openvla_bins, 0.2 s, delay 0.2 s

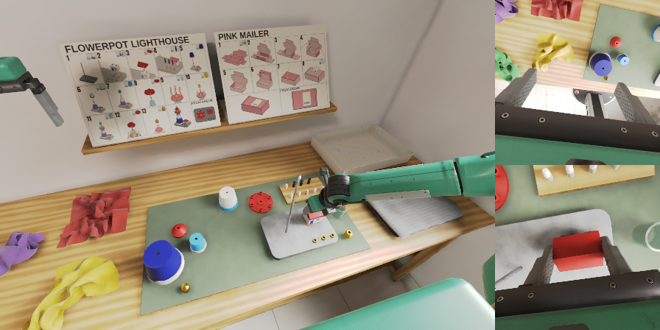R 252 167 819, -9 46 88, 96 -20 20, 63. L -463 -86 452, 0 72 69, 97 -18 18, 110. Base. Head -15 44. Camera 1558, 0 -72 -69

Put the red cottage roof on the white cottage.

128 128 128 128 128 128 174 128 128 128 128 128 128 255 128 128 128 128 128
